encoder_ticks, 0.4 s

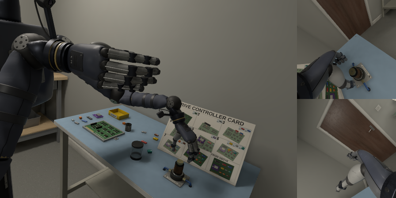R joints 40 22 -24 143 -6 -89 123, 523 -144 532, 80 60 2, 60 -80 -2, 96, tips 15 -12 123, 21 106 124, 4 106 125, -13 107 122, -28 104 102. L joints 46 28 -35 70 54 -64 -17, 669 216 127, -1 0 -100, -83 56 1, 73, tips 15 -3 124, 21 -91 125, 4 -91 125, -12 -91 122, -27 -89 109. Torso joints 838. Camera 615 -510 567, -16 94 -29, 97 21 14
2500,2296,1777,3675,1985,1032,3453,96,15,-12,123,21,106,124,4,106,125,-13,107,122,-28,104,102,2570,2368,1653,2844,2660,1315,1855,73,15,-3,124,21,-91,125,4,-91,125,-12,-91,122,-27,-89,109,838

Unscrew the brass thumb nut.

2500,2296,1777,3675,1985,1031,3453,96,15,-12,123,21,106,124,4,106,125,-13,107,122,-28,104,102,2570,2367,1653,2842,2657,1319,1856,73,15,-2,124,21,-91,125,4,-91,125,-13,-91,122,-28,-93,108,838
